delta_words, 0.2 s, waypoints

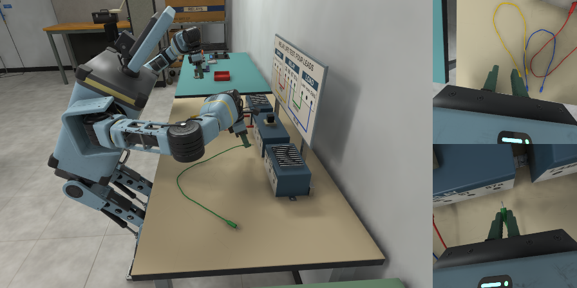R 107 561 907, 34 94 1, 4 0 -100, 11. L -93 412 1379, 18 98 0, 5 0 -100, 28. Base. Camera 1467, -2 53 85, 100 3 0

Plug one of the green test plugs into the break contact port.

R right 3 down 3 near 1 tipaway 0 close 11 L right 0 B500500500
